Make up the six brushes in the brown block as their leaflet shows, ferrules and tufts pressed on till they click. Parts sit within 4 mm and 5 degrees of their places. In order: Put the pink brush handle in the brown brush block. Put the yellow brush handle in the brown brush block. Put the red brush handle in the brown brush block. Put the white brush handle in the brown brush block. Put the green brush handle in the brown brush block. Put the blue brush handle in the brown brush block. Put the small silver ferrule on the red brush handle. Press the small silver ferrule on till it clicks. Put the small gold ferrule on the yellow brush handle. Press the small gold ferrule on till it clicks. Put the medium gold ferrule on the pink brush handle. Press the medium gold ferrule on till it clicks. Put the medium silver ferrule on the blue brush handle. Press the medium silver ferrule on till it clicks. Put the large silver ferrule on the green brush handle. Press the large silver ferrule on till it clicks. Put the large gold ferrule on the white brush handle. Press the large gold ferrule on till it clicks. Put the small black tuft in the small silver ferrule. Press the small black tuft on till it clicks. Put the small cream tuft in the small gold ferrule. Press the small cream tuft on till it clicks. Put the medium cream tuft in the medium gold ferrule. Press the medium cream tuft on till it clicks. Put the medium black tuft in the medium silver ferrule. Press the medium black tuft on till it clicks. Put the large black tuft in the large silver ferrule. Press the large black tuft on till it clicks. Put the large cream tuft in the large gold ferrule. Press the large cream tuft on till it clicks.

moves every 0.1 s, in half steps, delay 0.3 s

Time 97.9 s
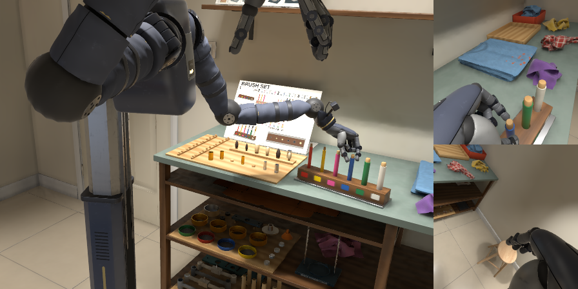C519 R523514400500600500600500491096t515488623i521606624m504606625r487607622l472604602e452528386 L625626592517585450405501469014t515474624i515433625m506457574r490460566l479461559e514592603

L471442527502500500500t501494499i501504500m500500499r500500499
L451444532504500502500t500499500i500502500m500500501r500500501
L429464536508502502500t500496499i500502499m500500499r500499500
L415488545514506504500t500502500i500499500m500500501r500500501
L408504547516506505500
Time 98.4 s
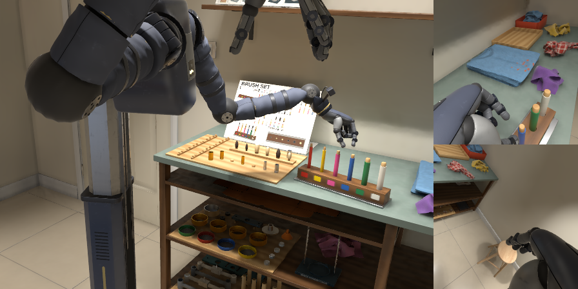C519 R523514400500600500600500491096t515488623i521606624m504606625r487607622l472604602e452528386 L620614598518586451405502469012t515472624i516434625m506457574r490460565l479461559e512592607

L408512547518506505500
L410518547520508507500i499500500
L410522547522508507500
L412526547522508507500
L411530545522508507500
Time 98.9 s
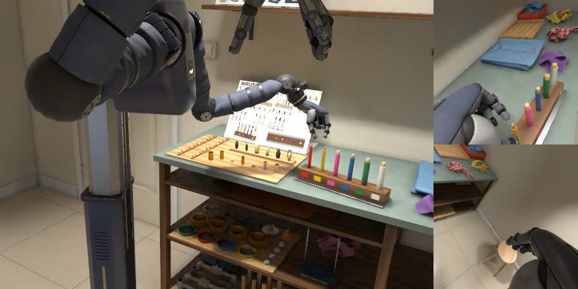C519 R523514400500600500600500491096t515488623i521606624m504606625r487607622l472604602e452528386 L597612610513592464404503473013t515473624i516433625m506457574r490460566l479461559e493593618

L413534543522506505500
L415540543520506505500
L419548541520506507500e422486499
L425556539520506505500e430488492
L439564532516506505500e444492488
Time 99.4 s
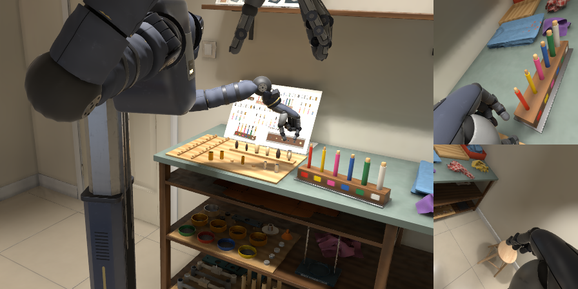C519 R523514400500600500600500491096t515488623i521606624m504606625r487607622l472604602e452528386 L573621623506598483402502479013t515473624i515433625m506457574r490460566l479461559e470590625

L455568522512504506500e461496485
L476562513510502504500
L490550504506502502500
L496528500
hold
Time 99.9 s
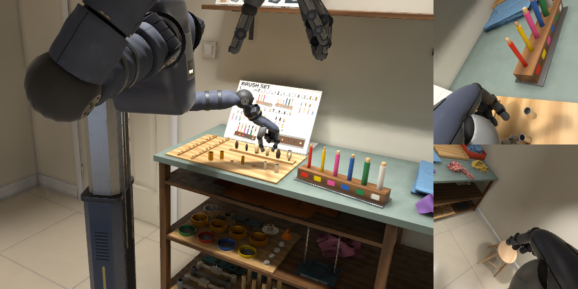C519 R523514400500600500600500491096t515488623i521606624m504606625r487607622l472604602e452528386 L556637632500600498401500484013t515473624i515433625m506457574r490460566l479461559e453587623

hold
hold
L500512500t500499500
L500524500t500495499i501504499m500500498r500500498l500499499
L500528500t500499500i501500500m500499500r500500499l500499500
L500524502t500497499i500503499m500500499r500500499l500500499
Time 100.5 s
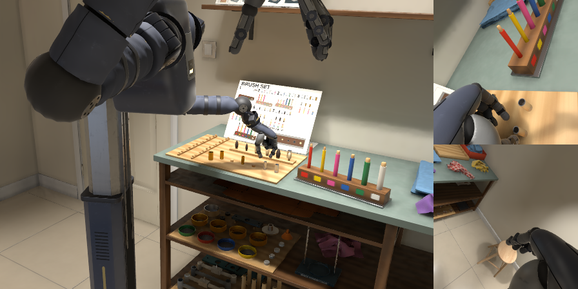C519 R523514400500600500600500491096t515488623i521606624m504606625r487607622l472604602e452528386 L555642632500600500401500485013t515473624i515433625m506457574r490460566l479461559e452588621

L500516500t500497500i500503500m500500497r500500497l500500498
L500510500
Lt500498500i500502500m500500497r500500497l501499497
Lt500502501i500498501m500500503r500500503l500500503
L500500500t500498500i500502500m500500502r500500502l500500502
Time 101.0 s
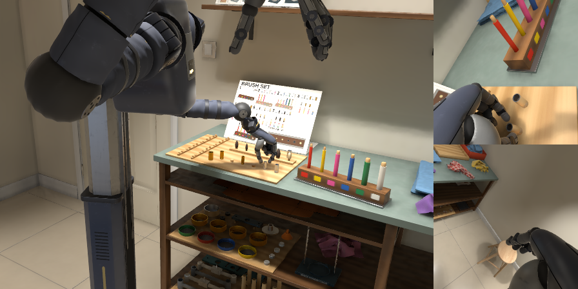C519 R523514400500600500600500491096t515488623i521606624m504606625r487607622l472604602e452528386 L555648632500600500401500485008t515469623i516436624m506457572r490460564l479461558e453589620

Lt500498501i500502501m500500504r500500503l500501503
Lt500496500i500503500
Lt500497500i500504500
Lt499496500i500505500
Lt499500500i500501500
